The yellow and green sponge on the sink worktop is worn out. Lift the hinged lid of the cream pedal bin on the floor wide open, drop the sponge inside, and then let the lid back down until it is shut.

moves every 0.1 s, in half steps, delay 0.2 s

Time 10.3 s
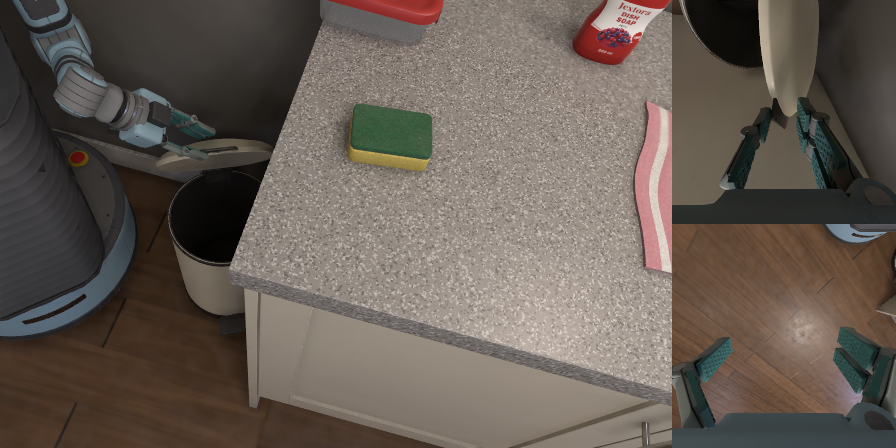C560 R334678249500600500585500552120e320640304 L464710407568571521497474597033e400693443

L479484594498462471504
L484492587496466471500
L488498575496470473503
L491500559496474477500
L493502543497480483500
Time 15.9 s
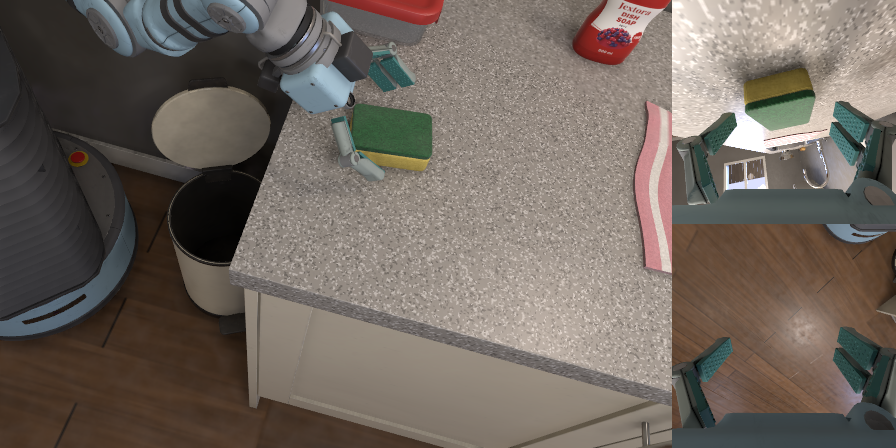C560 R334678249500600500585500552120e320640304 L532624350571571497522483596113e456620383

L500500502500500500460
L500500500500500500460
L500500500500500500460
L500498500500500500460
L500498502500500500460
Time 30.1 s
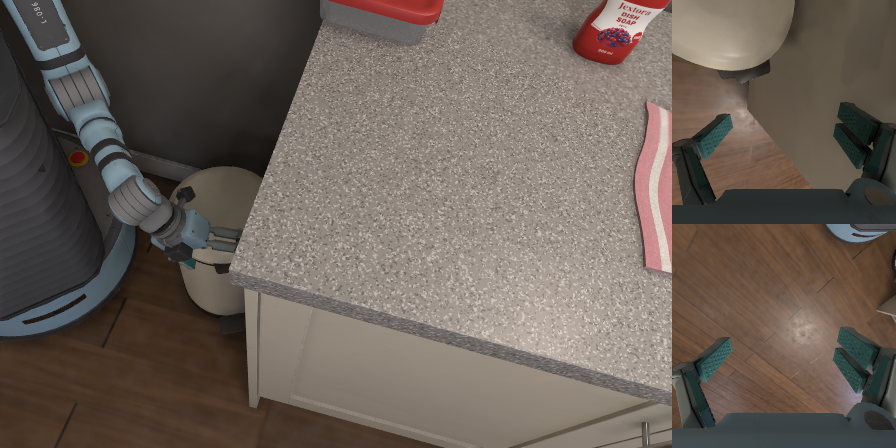C560 R334678249500600500585500552120e320640304 L478740360553585499585447498120e415690411

done
